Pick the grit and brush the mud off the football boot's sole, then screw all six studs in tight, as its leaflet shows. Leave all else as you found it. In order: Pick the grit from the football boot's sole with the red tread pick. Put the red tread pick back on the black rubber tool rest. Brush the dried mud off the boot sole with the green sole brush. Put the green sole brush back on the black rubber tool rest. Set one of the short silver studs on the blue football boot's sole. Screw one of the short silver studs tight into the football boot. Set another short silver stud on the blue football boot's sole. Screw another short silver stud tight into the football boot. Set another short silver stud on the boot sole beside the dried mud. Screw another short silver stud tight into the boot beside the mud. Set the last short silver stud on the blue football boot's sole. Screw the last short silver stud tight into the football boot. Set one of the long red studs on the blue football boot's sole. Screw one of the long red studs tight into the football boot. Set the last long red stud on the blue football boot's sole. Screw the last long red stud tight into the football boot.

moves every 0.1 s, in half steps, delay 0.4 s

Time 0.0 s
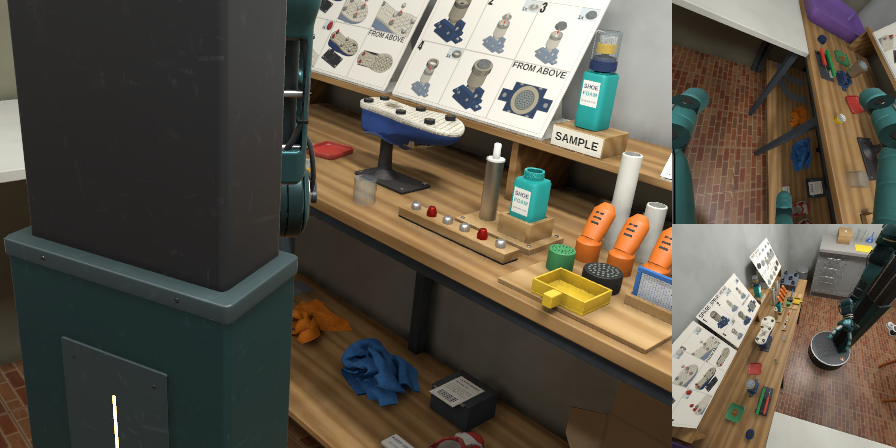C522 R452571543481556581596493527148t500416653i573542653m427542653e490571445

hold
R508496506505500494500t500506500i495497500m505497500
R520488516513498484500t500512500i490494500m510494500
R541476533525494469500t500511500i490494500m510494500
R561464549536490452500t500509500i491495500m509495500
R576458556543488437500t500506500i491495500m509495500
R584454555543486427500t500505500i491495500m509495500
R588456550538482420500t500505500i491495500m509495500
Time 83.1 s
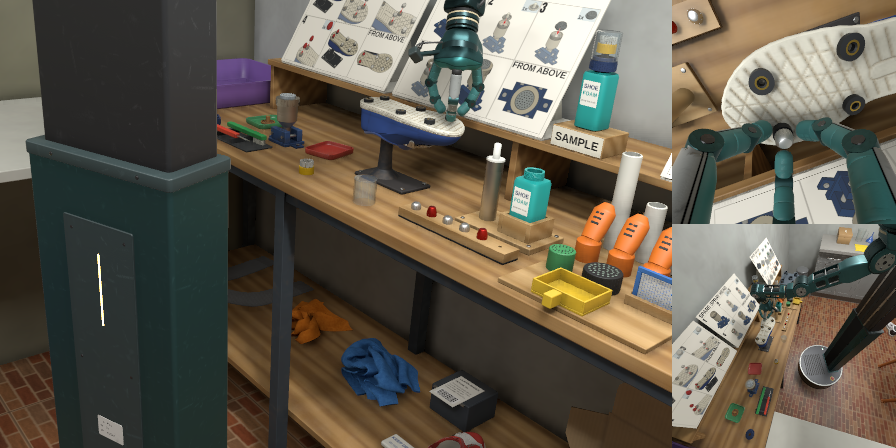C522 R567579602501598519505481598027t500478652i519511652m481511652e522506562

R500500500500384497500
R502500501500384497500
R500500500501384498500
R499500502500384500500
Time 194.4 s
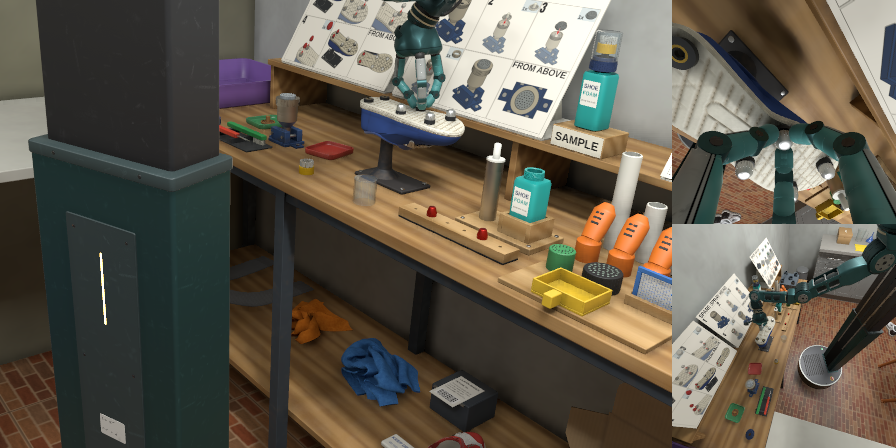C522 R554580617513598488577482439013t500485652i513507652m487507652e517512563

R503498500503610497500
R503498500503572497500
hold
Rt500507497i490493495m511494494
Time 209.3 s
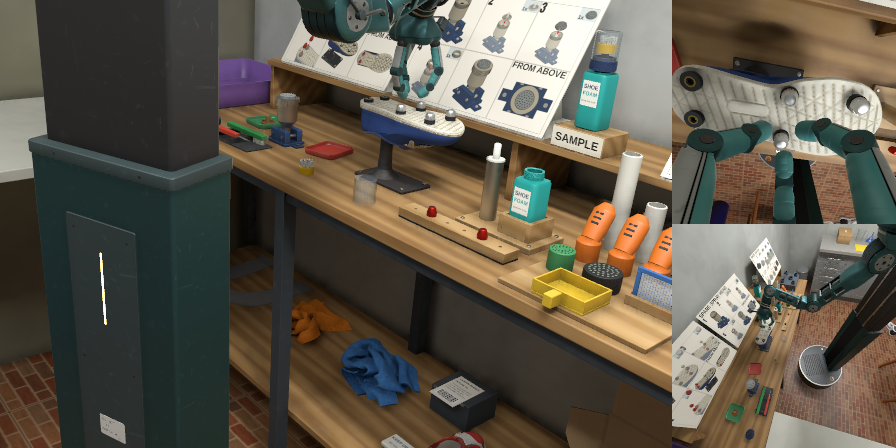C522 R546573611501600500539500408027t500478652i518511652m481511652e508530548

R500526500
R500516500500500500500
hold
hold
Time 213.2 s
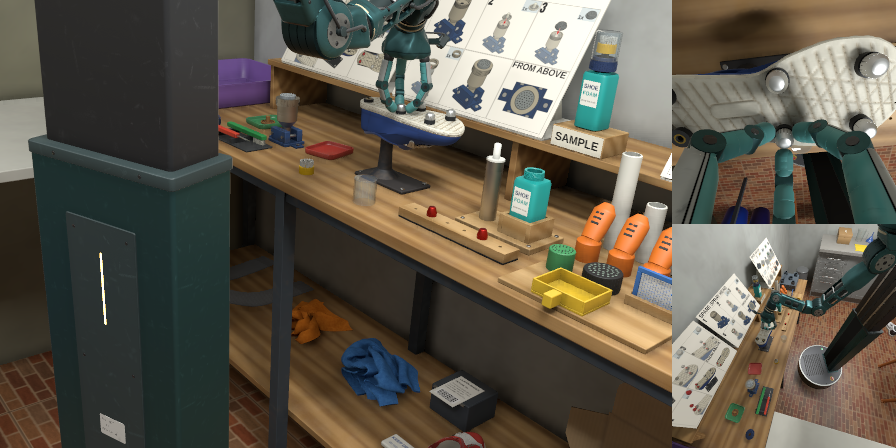C522 R543579609500600500514500401022t500480652i517510652m483510652e501536543

Rt500503500i497498500m502499500
Rt500505500i495497499m504498500
Rt500505500i495497499
Rt500505500i495497500m504498500
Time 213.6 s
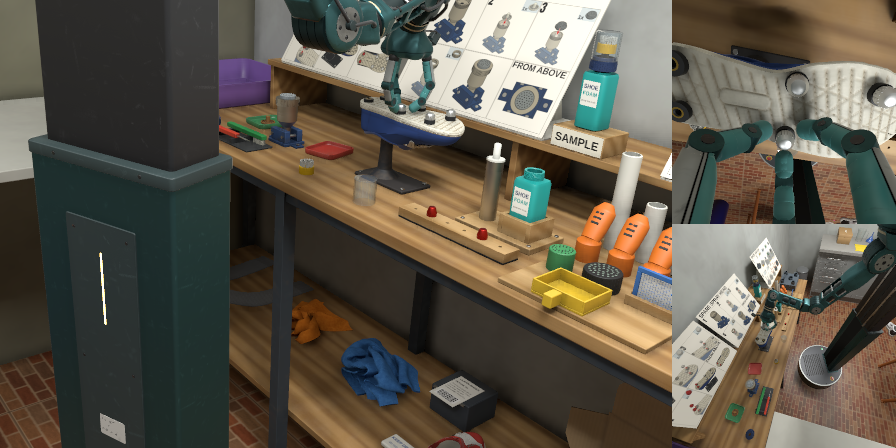C522 R543579609500600501533501406027t500478652i519511653m481511652e504534545

Rt500505500i496498500m504498500
R498500499t500505500i496498500m501500500
Rt500503498i495497497m505497497
Rt500511494i485491491m515491491
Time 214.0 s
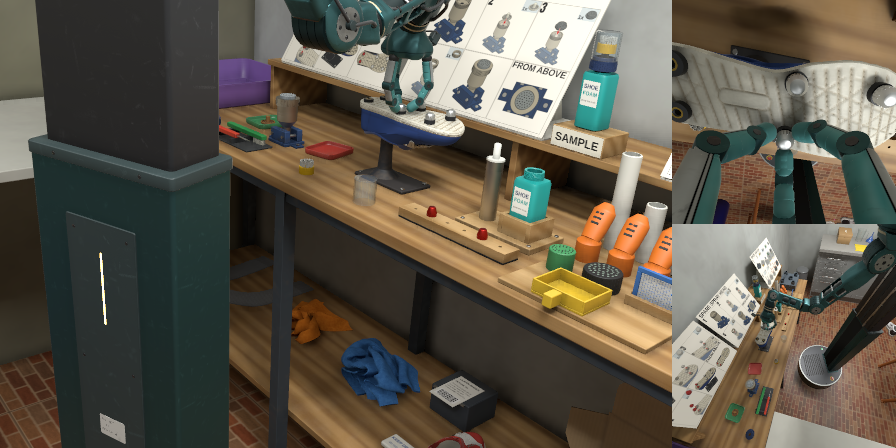C522 R543579609500600500533501406018t500483652i515509652m484509652e504534545

Rt500515491i480489487m520489488
hold
R500500500500508500500
R501500498498544499500i480489487
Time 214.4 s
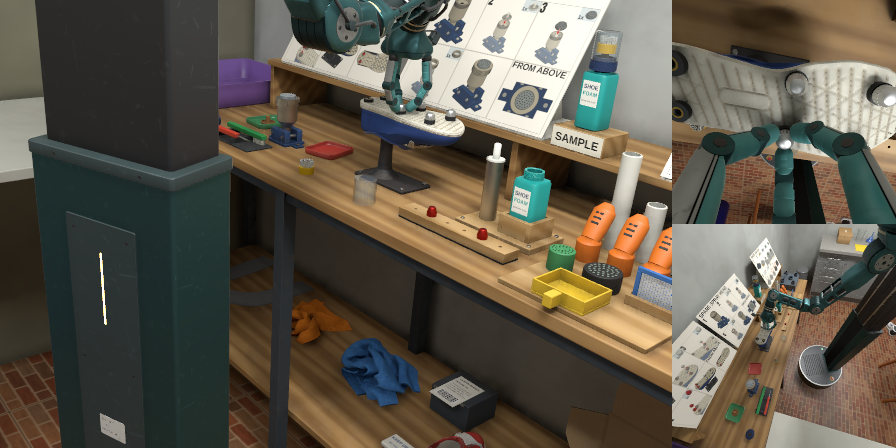C522 R543579609500600500533500405013t500486652i513507652m486508652e504534545

R500500497498584499500m519489488
R498500499500604500500t500516491i479488486m521488487
R498500499503602500500t500518490i477487484m523487485
R497500500501566498500t500520489i475486483m525486483
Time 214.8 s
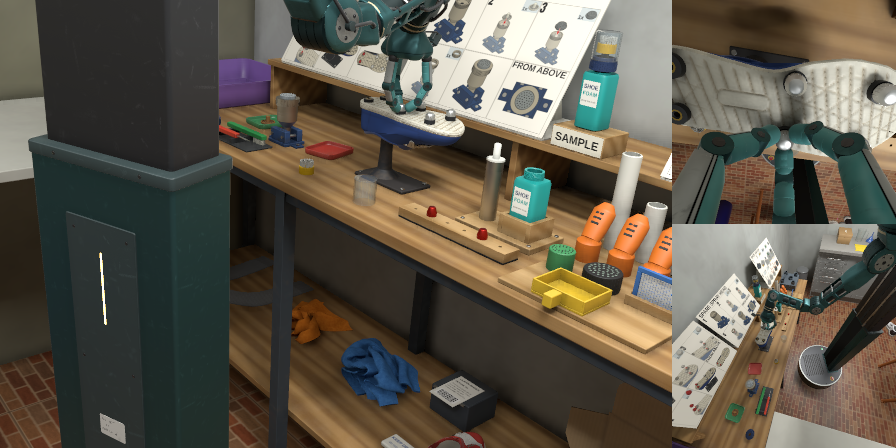C522 R543579609500600500528500404012t500487652i512507652m486508652e504534545

R497500500501528498500t500519489
hold
hold
Rt500515492i481489488m520489488
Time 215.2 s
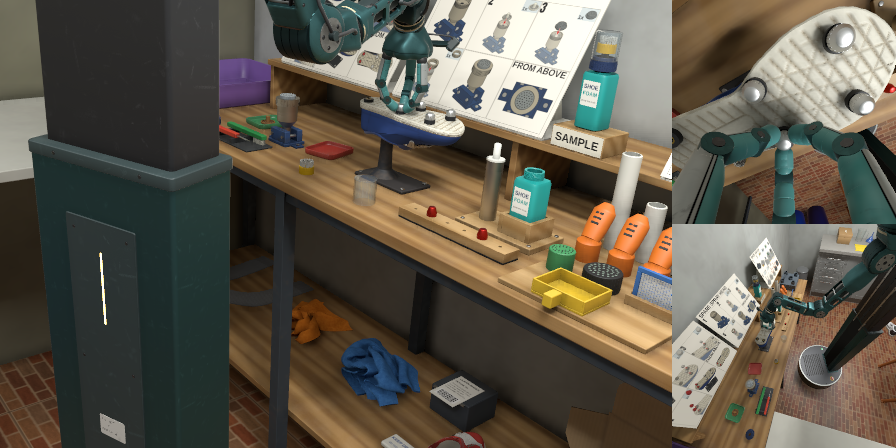C522 R543580609500600500461500408011t500487652i512507652m487508652e497538542

Rt500505498i493496497m507496497
R497500500499500502500t500499500i501500500m499500500
R497498500t500499500
R497490500t500499499i501501499m499501499
R499476502500500497500t500499499m498501499
R499456502494488488500t500499499i500500499m498501500
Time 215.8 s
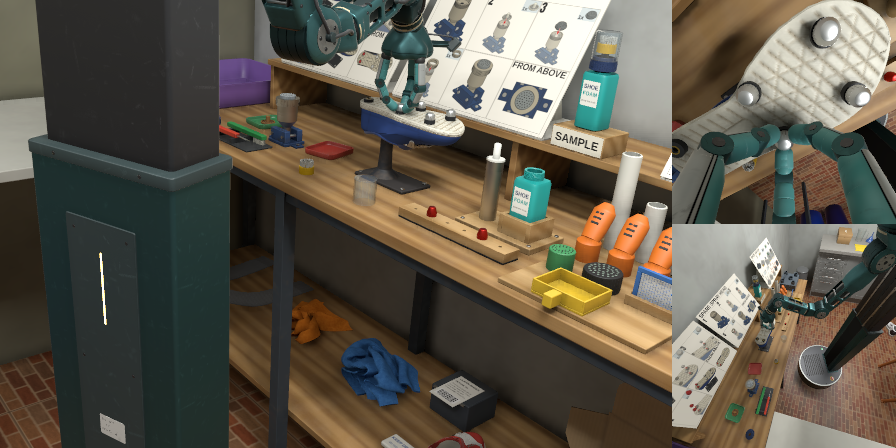C522 R543579609500600501457501410013t500486652i512507652m486508652e496539542

R498446499486470479500t500498500i501501500m500500501
R500454487473444466500t500498501i502501501m500500501
R501470473462424454500t500498501i502501501
R503486461453414450500
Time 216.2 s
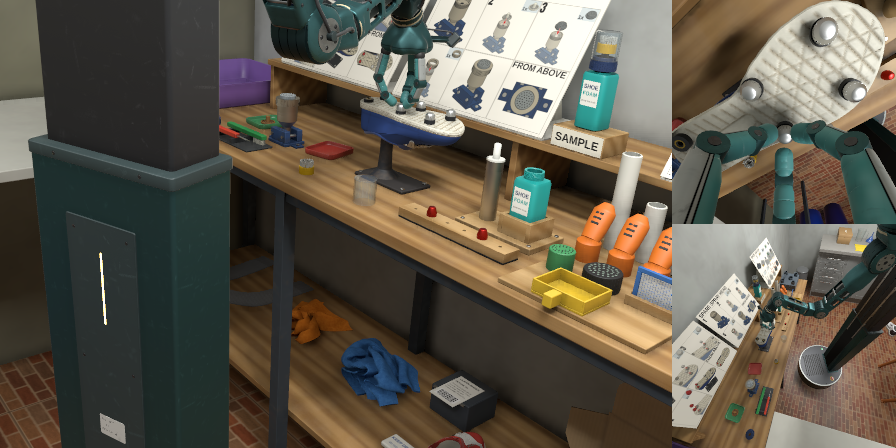C522 R543576609501600500457500409017t500484651i514508652m484509651e496538543

R505496455449414452500m499500500
R506500451448412456500t500499500
R508502448447412457500
R509504443446410462500
